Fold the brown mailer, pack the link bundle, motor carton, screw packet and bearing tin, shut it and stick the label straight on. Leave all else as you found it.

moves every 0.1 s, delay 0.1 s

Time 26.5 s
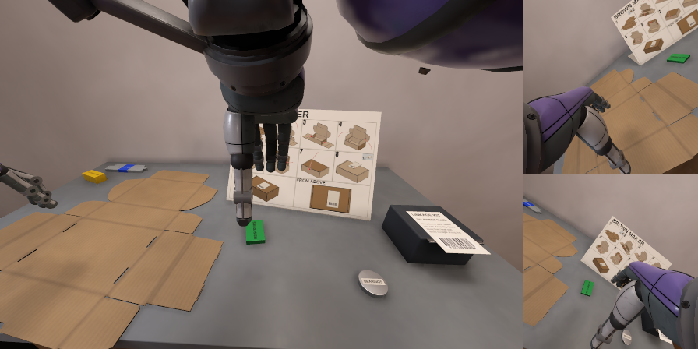C528 R496525298500600500517500598096t515488623i521606624m504606625r487607622e566490270 L402544299500600500482500402096t515512623i521394624m504394625r487393622e372548229 E510528

hold
R500498500 L500498500
R500494500e499498501 L500494500e500497502
R500489499e499494501 L500489500e501493503
R500484499e499489500 L500484500e501488502
R500479499e499484499 L500480499e500483502
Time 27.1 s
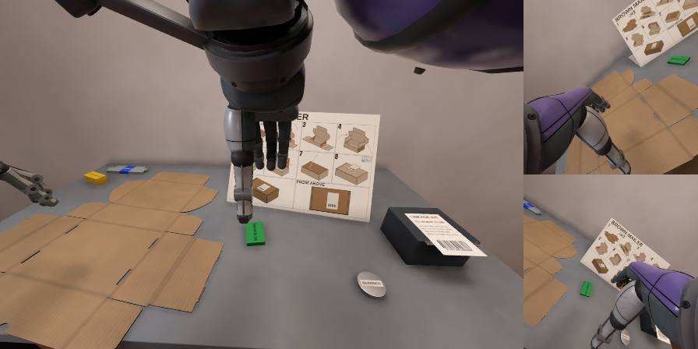C528 R496525299500600500517500598096t515488623i521606624m504606625r487607622e566491271 L402543300500600500482500402096t515512623i521394624m504394625r487393622e372549231 E510528

R500475500e498481498 L500475499500500500500e500479503
R500472500501500500500e498479497 L500471500e499476504
R500475500e498480497 L500474500e499477503
R500478500e499481497 L500478500e500479501
R500479500e499481498 L500479500e500480500
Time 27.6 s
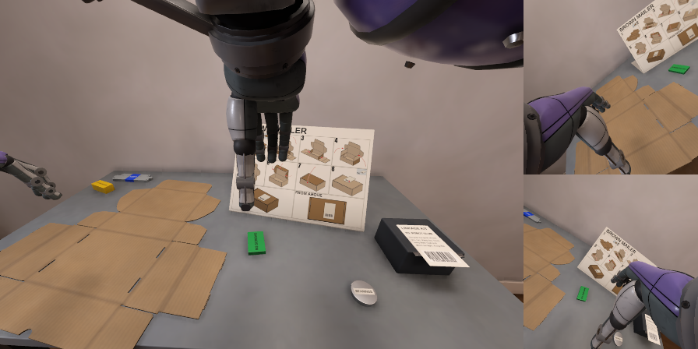C528 R496523301500600501517499598096t515488623i521606624m504606625r487607622e566493273 L403541302500600500482500402096t515512623i521394624m504394625r487393622e373549235 E510528

R500477500e499479497 L500478500501500500500e500479500
R500477500e499479497 L500478500e500479500
R500478500e499479497 L500478500e500478501
R500477500e499479497 L500477500e500477501
R500478500e499479497 L500477500e500478501
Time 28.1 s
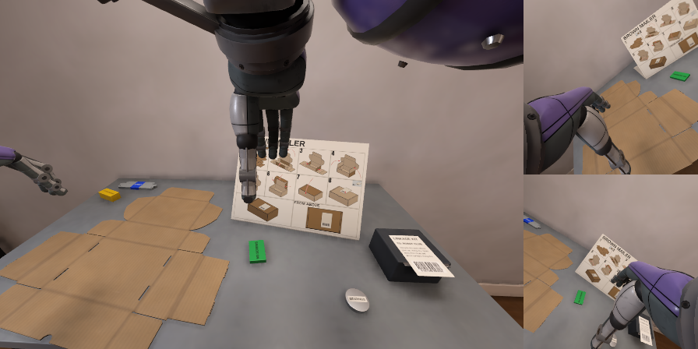C528 R497522304500600501517499598096t515488623i521606624m504606625r487607622e566493274 L403541305500600501482501402096t515512623i521394624m504394625r487393622e373549238 E510528

R500478500e499478496 L500477500e500478500
R500477500e499478496 L500478500e500478500
R500478499e499479496 L500479500e500478499
R500479499e499478496 L500478500e500478499
R500478500e499477495 L500478500e500477499
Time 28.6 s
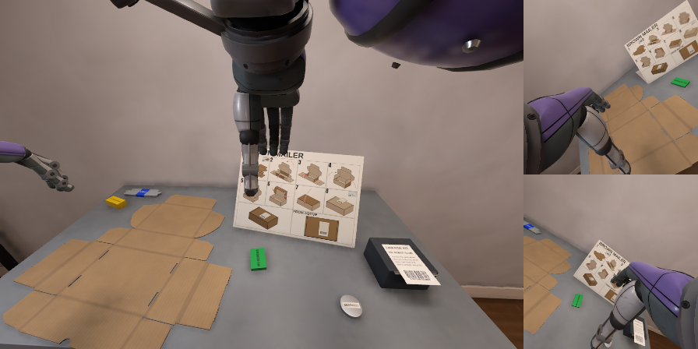C528 R497522306500600501517499598096t515488623i521606624m504606625r487607622e566494275 L404541308500600501482501402096t515512623i521394624m504394625r487393622e374549241 E510528

R500478501e499477494 L500478500e500477498
R500480500e500479495 L500480500e500479498
R500480500e500478494 L500480500e500478497
R500483500e500479494 L500483500e500479496
R501488501e501483494 L500488500e501483495
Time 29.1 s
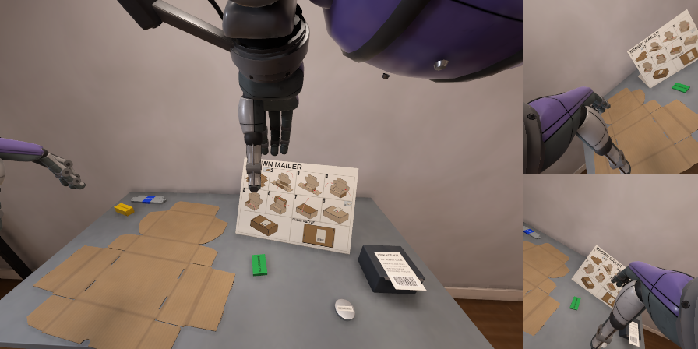C528 R498524311500600501517499598096t515488623i521606624m504606625r487607622e567495277 L404543313500600501482501402096t515512623i521394624m504394625r487393622e375550245 E510528

R501493502e500490497 L500493501499500500500e501489498
R500500502499500500500
L500501501
L500499500
hold
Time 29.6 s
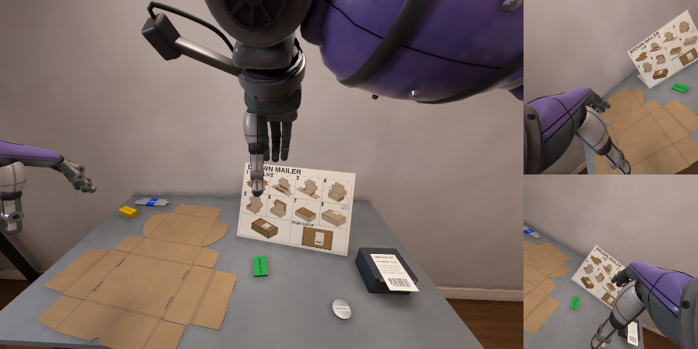C528 R499528315500600500517500598096t515488623i521606624m504606625r487607622e567497278 L405547316500600500482500402096t515512623i521394624m504394625r487393622e375551247 E510528

hold
E499502
E491519
E478545
E466571
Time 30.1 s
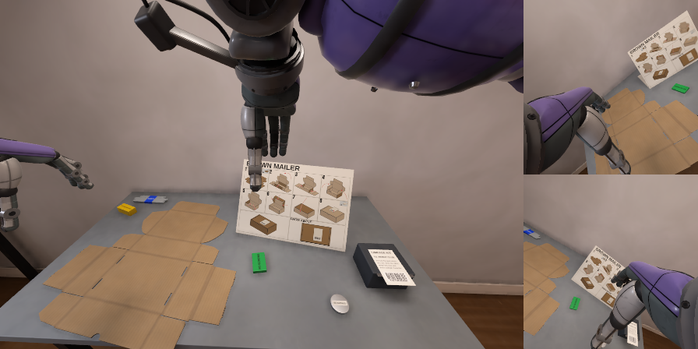C530 R497527315500600500516500599096t515488623i521606624m504606625r487607622e566496280 L403545315500600500484500401096t515512623i521394624m504394625r487393622e375550245 E509530

E462578
E470563
hold
hold
hold
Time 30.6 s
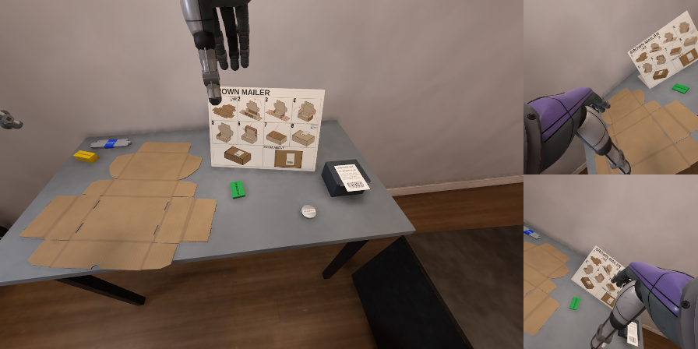C548 R484520319500600500501500600096t515488623i521606624m504606625r487607622e557488294 L391538304500600500499500400096t515512623i521394624m504394625r487393622e373543231 E500548

hold
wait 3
B500501500
B499503501
B498507501
B497511502
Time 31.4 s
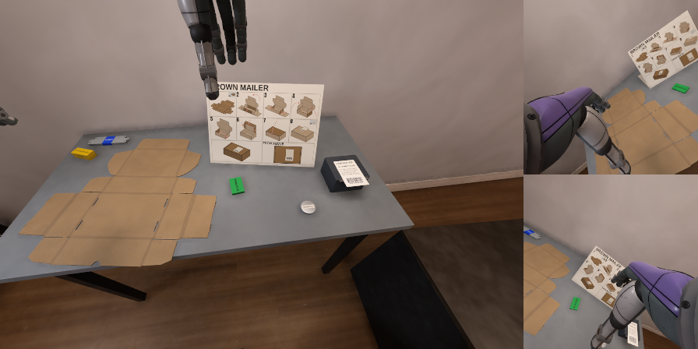C549 R483519319500600500500500600096t515488623i521606624m504606625r487607622e557488295 L391538304500600500500500400096t515512623i521394624m504394625r487393622e373543231 E500549

B497514503
B496517503
B495520503
B494523504
B494525505
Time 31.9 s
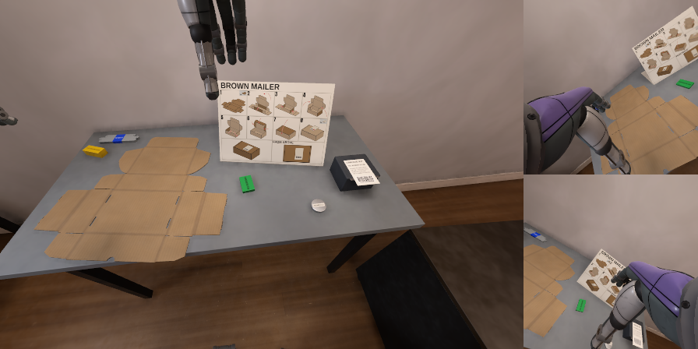C549 R483519319500600500500500600096t515488623i521606624m504606625r487607622e558488295 L391538304500600500500500400096t515512623i521394624m504394625r487393622e374543231 E500549

B493528506
B493531506
B492534506
B491535506
B491536507
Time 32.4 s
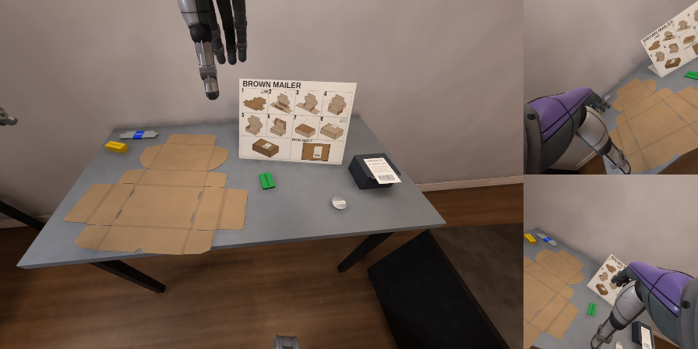C549 R483519319500600500500500600096t515488623i521606624m504606625r487607622e559488295 L391538304500600500500500400096t515512623i521394624m504394625r487393622e375543231 E500549

B491538507
B490539507
B490540507
B490540508
B490540508
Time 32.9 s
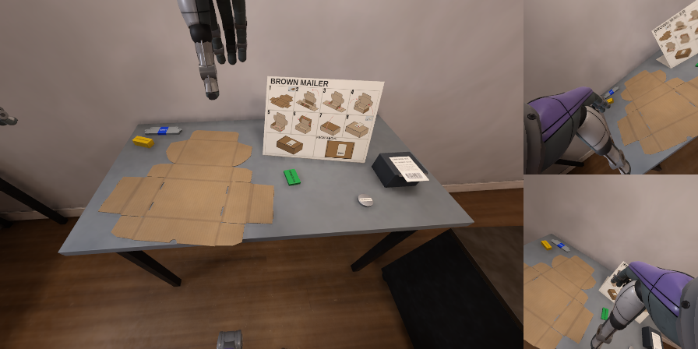C549 R483519319500600500500500600096t515488623i521606624m504606625r487607622e560488295 L391538304500600500500500400096t515512623i521394624m504394625r487393622e376543232 E500549

B490540507
B490539507
B491539507
B491538507
B491536507
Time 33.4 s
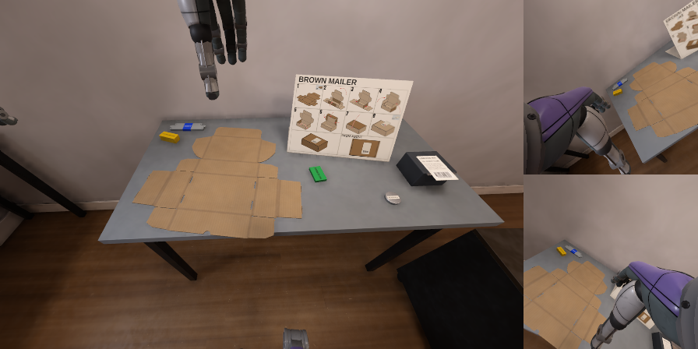C549 R483519319500600500500500600096t515488623i521606624m504606625r487607622e559488295 L391538304500600500500500400096t515512623i521394624m504394625r487393622e375543232 E500549

B491534507
B492532506
B493530505
B493528505
B494525505
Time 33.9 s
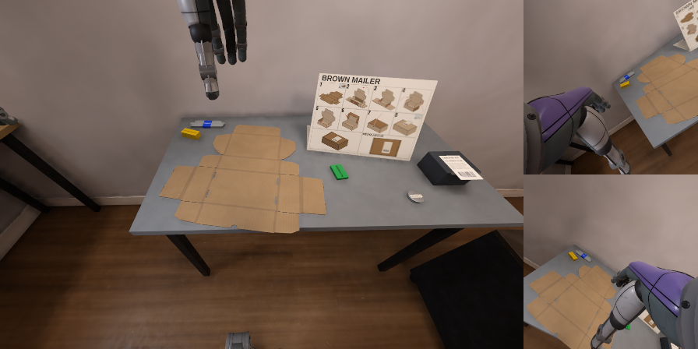C549 R483519319500600500500500600096t515488623i521606624m504606625r487607622e559488295 L391538304500600500500500400096t515512623i521394624m504394625r487393622e375543231 E500549

B495522504
B495519504
B496516503
B497513502
B498509501
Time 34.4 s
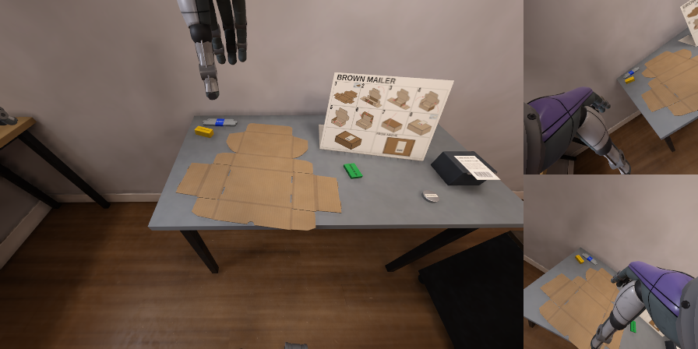C549 R483519319500600500500500600096t515488623i521606624m504606625r487607622e558488295 L391538304500600500499500400096t515512623i521394624m504394625r487393622e374543231 E500549

B499505501
hold
hold
hold
hold
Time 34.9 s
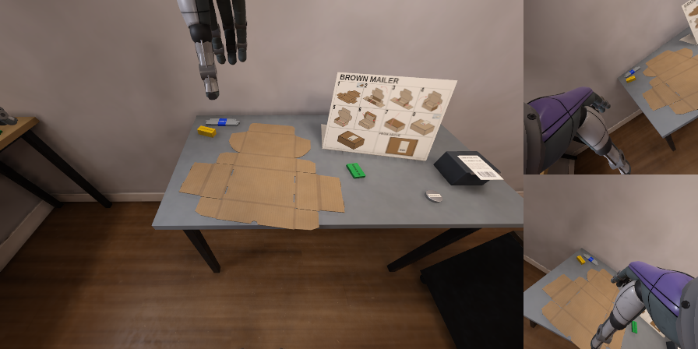C549 R483519319500600500500500600096t515488623i521606624m504606625r487607622e557488295 L391538304500600500499500400096t515512623i521394624m504394625r487393622e373543231 E500549

hold
hold
R498502499498500502500
R494505496496499504500
R490509494493498507500e503507503
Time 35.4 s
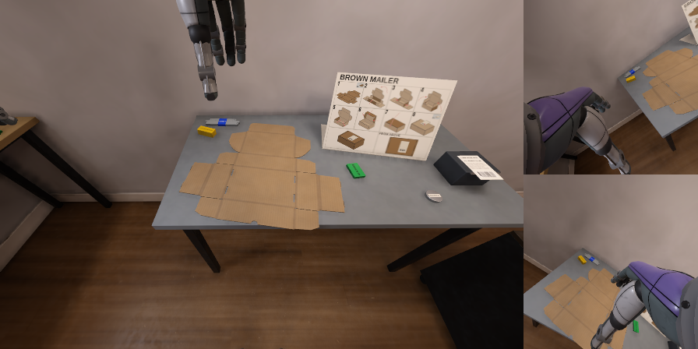C549 R482520318498600498500502600096t515488623i521606624m504606625r487607622e557488295 L391538304500600500500500400096t515512623i521394624m504394625r487393622e373543231 E500549

R486512490490497510500e505508503
R483513487487497513500e505512505
R479513482484498516500e505515506
R475511478481498520500e507520507
R473509474476499523500e508522507
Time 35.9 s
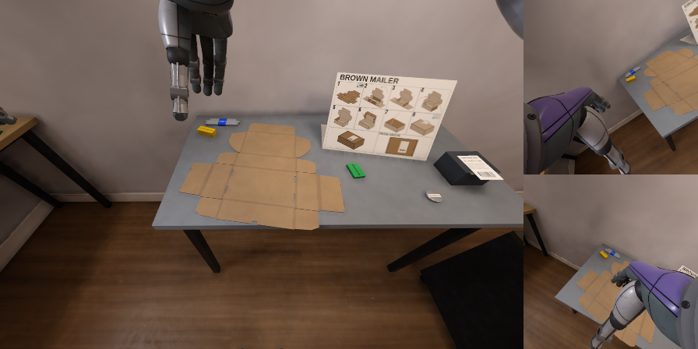C549 R472526310476594476493523597096t515488623i521606624m504606625r487607622e559494297 L391538304500600500500500400096t515512623i521394624m504394625r487393622e373542231 E500549

R473502472473500524500e508525507
R472496471469502526500e508528507
R472487471465504528500e510531506
R476478475461506530500e511532504
R480467480456508531500e513535503
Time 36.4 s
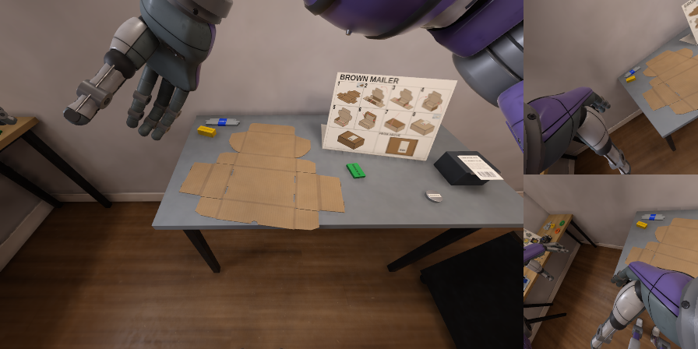C549 R456522294439548436474564573096t515488623i521606624m504606625r487607622e563507301 L391538304500600500500500400096t515512623i521394624m504394625r487393622e373543231 E500549

R486458490453511530500e512535501
R492452503448513529500e511538500
R500447516444513529500e511537498
R510449529441513527500e511536496
R519453541438512526500e511534494
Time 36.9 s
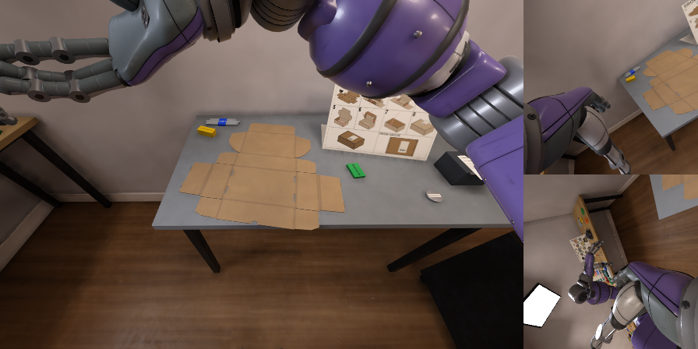C549 R451494295426451454442581509096t515488623i521606624m504606625r487607622e569525301 L391538304500600500499500400096t515512623i521394624m504394625r487393622e373543231 E500549

R527461552434510526500
R534472559431507525500
R539485561431504525500
R542499561430502527500
R542514556432500528500e506527490
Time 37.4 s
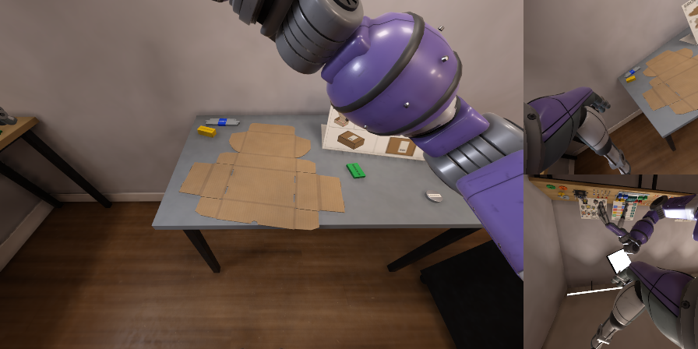C549 R469477327458427553414515452096t515488623i521606624m504606625r487607622e574540297 L391538304500600500499500400096t515512623i521394624m504394625r487393622e373543231 E500549

R541528550434499529500e507525489
R541540543434499531500e507523488
R540550536437501531500e507522488
R539557528441504529500e508519487
R538562521445508525500e509516487
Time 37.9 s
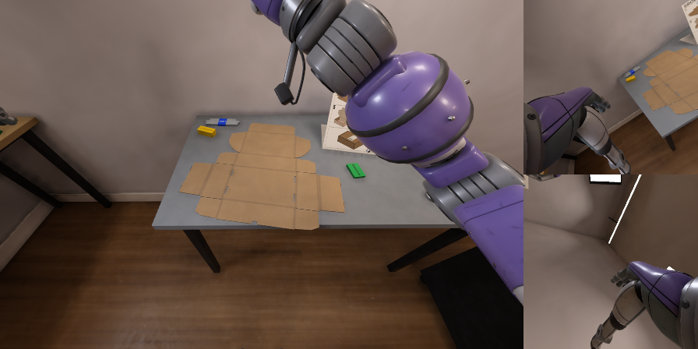C549 R491500353477509597433427491096t515488623i521606624m504606625r487607622e579553291 L391538304500600500499500400096t515512623i521394624m504394625r487393622e373542231 E500549

R541566515448512521500e511514486
R545569509452515516500
R549568503456516510500
R550563497461516505500
R551559491464516501500e517503486
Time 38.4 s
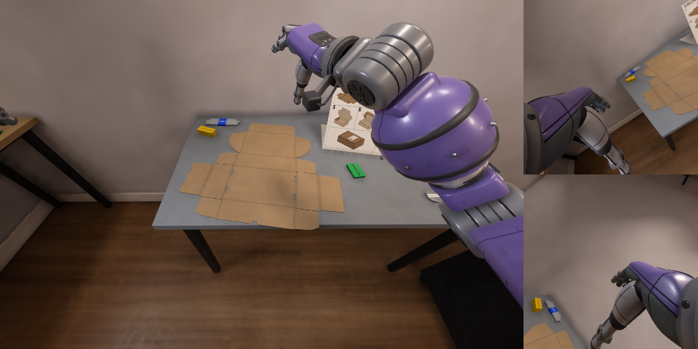C549 R515538357483577562465437569096t515488623i521606624m504606625r487607622e585560283 L391538304500600500499500400096t515512623i521394624m504394625r487393622e373543231 E500549

R552554486466515498500e516502486
R549546482470512496500e515500487
R546538480473510495500e515498487
R541532479476508495500e513498489
R534523480480506495500e511497491
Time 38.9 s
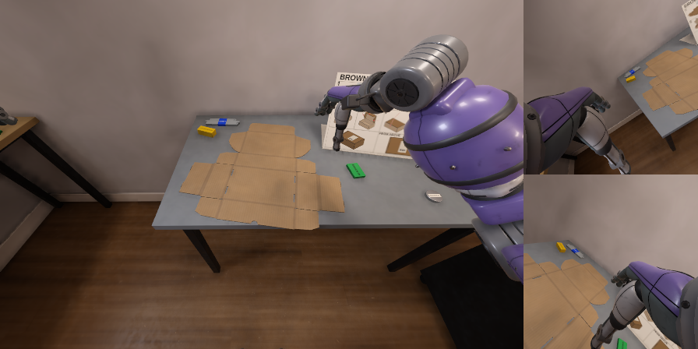C549 R541564346495599514483486598096t515488623i521606624m504606625r487607622e594561275 L391538304500600500499500400096t515512623i521394624m504394625r487393622e373543231 E500549

R527518482484505496500e509497493
R520512486488504497500e507498494
R514508489492502498500e504499496
R508503494496501499500
hold
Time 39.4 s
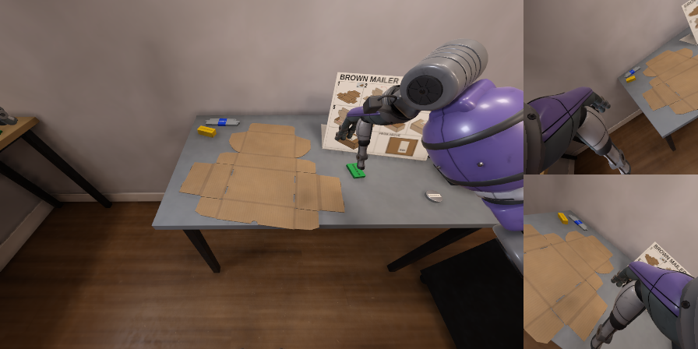C549 R553571337501600491490509599096t515488623i521606624m504606625r487607622e599560271 L391538304500600500499500400096t515512623i521394624m504394625r487393622e373543231 E500549

hold
hold
Lt507496501i500497499m500499500
Lt537474501i501491496m500491499r500496499
Lt557443487i503475486m500478495r499487495
Lt548419466i505470479m500462483r497472485
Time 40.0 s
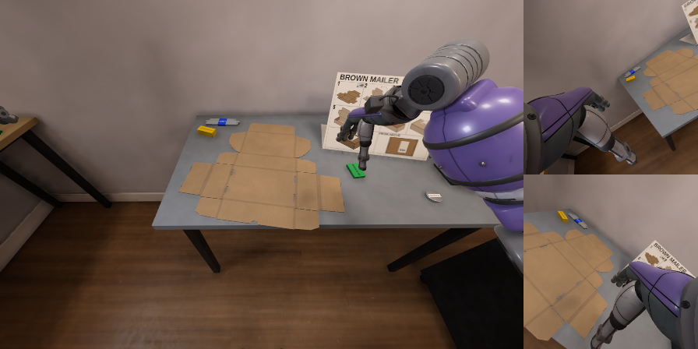C549 R553572337501600490490510599096t515488623i521606624m504606625r487607622e599560271 L391538304500600500500500400094t541497625i522389622m504387625r487390621e373543231 E500549

Lt508414454i504473478m500466480r496470480
Lt485441465i503485485m500479484r496480485
Lt480471483m500492492r498491491
Lt488491496m501497497r499496495
R500500500499500500500 Lt493496499
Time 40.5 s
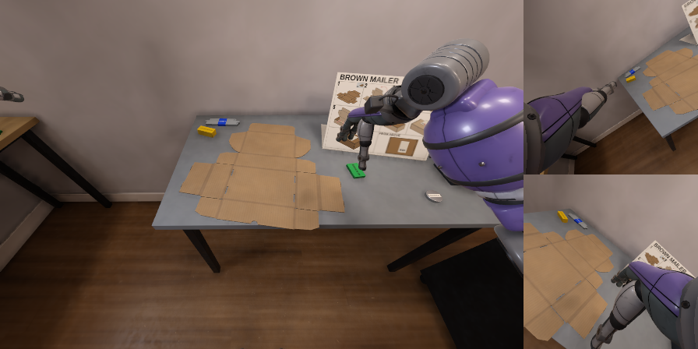C549 R553572337501600490490510599096t515488623i521606624m504606625r487607622e599560271 L391538304500600500500500400030t561399576i526360601m504348603r483357600e373543231 E500549

Rt507504501i500503499m500501500 Lt495498499m500499499
Rt537527501i501509496m500509499r500504499
Rt557557487i503525486m500526493r498513495 Lt499499499
Rt548581466i505530479m500533487r496528485
Rt508585454i504527478m500529484r496530480
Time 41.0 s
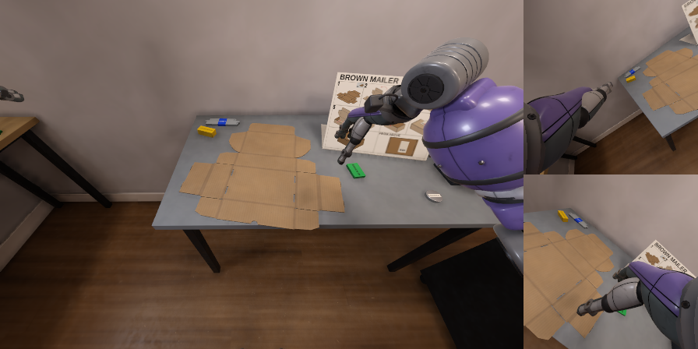C549 R553571337501599489490511599081t566528618i523622616m504626621r486617618e599560271 L391538304500600500500500400028t555396575i527360601m504346602r482355597e373543231 E500549

Rt485559465i503515485m500520484
Rt481530481m501512489r499510491
Rt490510493r499505495
Rt493504498
R500513503 L505510506501501500500
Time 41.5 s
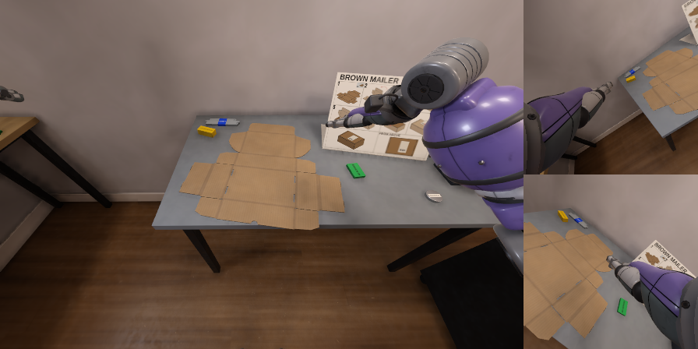C549 R553571337501599489490511599029t559602574i526640601m505653602r483645598e599560271 L391538304500600500500500400027t555396574i527360601m504346602r482355597e373543231 E500549

R501533507 L514525516502503499500
R502551511 L521539524502505498500
R502560514 L525546530503506498500
R502563514 L526548531503506498500
R502564513 L526549532503506498500i500497496
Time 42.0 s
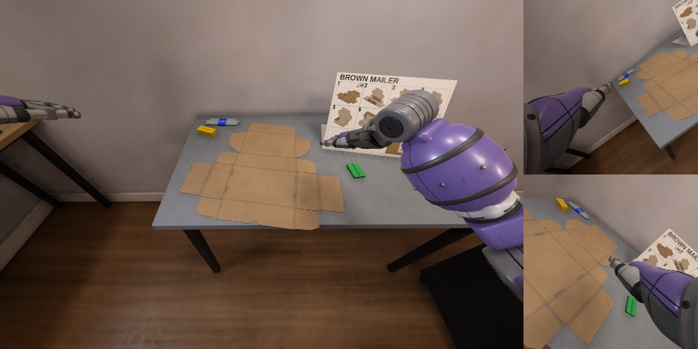C549 R554594342501599489490511599028t555604574i526640601m505654602r482645597e598567266 L400555315503600503492503400027t555396574i527360601m504346602r482355597e375547231 E500549

R502563511i500503496 L526548533503506498500
R501559509 L526548534502506499500e501500516
R501544506 L526548535501506499500e509516527
R501519503 L526546536500507499500e519534534
L528546537499508500500
